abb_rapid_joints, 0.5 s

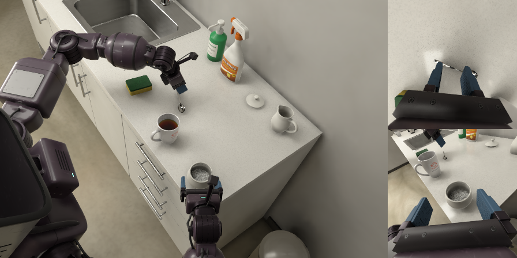R joints 57 57 12 133 -98 65 -1, 653 -194 110, 52 78 -34, 83 -55 0, 94. L joints 130 71 -80 90 -94 73 35, 859 205 76, 40 -9 -91, -26 -97 -2, 40. Torso joints 68. Camera 295 -503 1015, 41 43 -80, 80 -59 9
T_ROB_R: MoveAbsJ [57.1,57.5,12.5,132.8,-98.0,65.1,-1.0], vmax, fine, tool0;
T_ROB_R: g_MoveTo 94.0;
T_ROB_L: MoveAbsJ [130.1,71.3,-79.5,90.3,-93.8,72.8,35.2], vmax, fine, tool0;
T_ROB_L: g_MoveTo 40.0;
Set_torso [67.5];

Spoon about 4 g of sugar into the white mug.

T_ROB_L: MoveAbsJ [127.0,71.9,-75.8,87.3,-85.5,70.6,8.0], vmax, fine, tool0;
